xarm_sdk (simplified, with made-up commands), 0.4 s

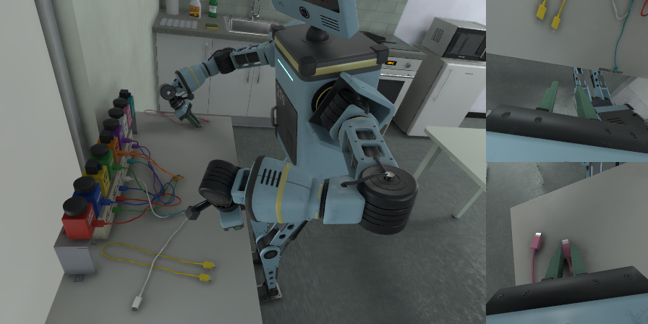R 369 -371 16, -67 13 -73, 20 98 -1, 15. L 316 393 199, -32 -28 -90, 4 -96 29, 34. Base. Camera 465 895 798, -21 -76 -62, -98 17 13
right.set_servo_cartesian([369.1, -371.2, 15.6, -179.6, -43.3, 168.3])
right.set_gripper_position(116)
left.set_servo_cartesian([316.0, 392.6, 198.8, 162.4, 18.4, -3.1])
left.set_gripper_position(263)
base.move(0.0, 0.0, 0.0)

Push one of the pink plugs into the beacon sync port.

right.set_servo_cartesian([360.9, -366.1, 55.6, -178.8, -43.2, 171.9])
right.set_gripper_position(0)
left.set_servo_cartesian([316.3, 391.9, 199.2, 162.5, 18.4, -3.1])
